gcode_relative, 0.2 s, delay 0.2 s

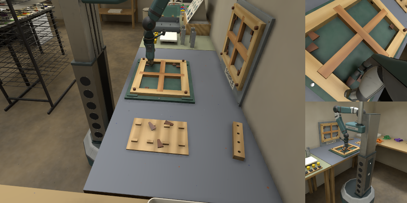R 261 88 845, -1 60 -80, 0 -80 -60, 28, tips 15 17 125, 15 76 125, 6 44 74. Base. Camera 370 -999 1366, -7 78 -62, 99 10 1

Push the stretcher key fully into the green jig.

G91 G1 X-0.1 Y3.9 Z-0.8 A0.0 B-0.3 C-0.2 S27.9
